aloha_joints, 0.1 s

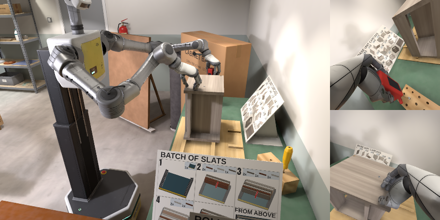R joints 59 43 -46 115 45 -81 80, 683 -70 1076, 4 35 -93, 100 -3 3, 24, tips 15 31 134, 24 70 136, 7 71 135, -11 71 131. L joints 51 54 -33 73 77 -62 -18, 785 406 968, 7 0 -100, -82 57 -6, 35, tips 12 -10 136, 25 -61 136, 0 -62 137, -12 -52 131. Torso joints 862. Base. Camera 807 -1200 1509, -20 87 -45, 98 21 -3
[0.886, 0.945, -0.574, 1.278, 1.346, -1.083, -0.321, 0.34, 0.012, -0.010, 0.136, 0.025, -0.061, 0.136, 0.000, -0.062, 0.137, -0.012, -0.052, 0.131, 1.024, 0.750, -0.801, 2.004, 0.782, -1.413, 1.393, 0.23, 0.015, 0.031, 0.134, 0.024, 0.070, 0.136, 0.007, 0.071, 0.135, -0.011, 0.071, 0.131, 0.862, 0.000, 0.000, 0.000]

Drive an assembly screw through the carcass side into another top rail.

[0.892, 0.940, -0.578, 1.271, 1.343, -1.084, -0.321, 0.20, 0.014, -0.058, 0.127, 0.019, -0.030, 0.119, 0.006, -0.043, 0.127, -0.012, -0.053, 0.132, 1.004, 0.743, -0.801, 1.986, 0.795, -1.391, 1.388, 0.23, 0.016, 0.030, 0.134, 0.024, 0.070, 0.136, 0.007, 0.070, 0.135, -0.013, 0.085, 0.135, 0.862, 0.000, 0.000, 0.000]
